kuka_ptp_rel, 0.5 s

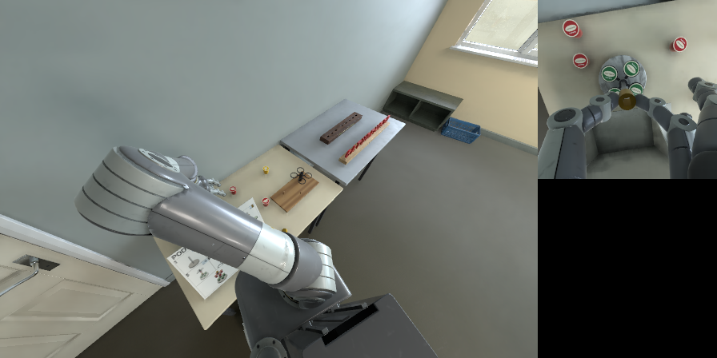R joints -61 42 -43 111 31 36 69, 573 224 1075, 22 -3 -98, 11 -99 5, 19, tips 0 -23 175, 30 94 176, 0 19 177, -30 95 176. Torso joints 954. Base. Camera 9 126 1817, 57 -26 -78, -41 -91 0

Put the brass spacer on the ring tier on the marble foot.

PTP_REL {A1 2.49, A2 1.67, A3 3.44, A4 0.40, A5 3.71, A6 -3.79, A7 -1.64}
GRIP(4.7)
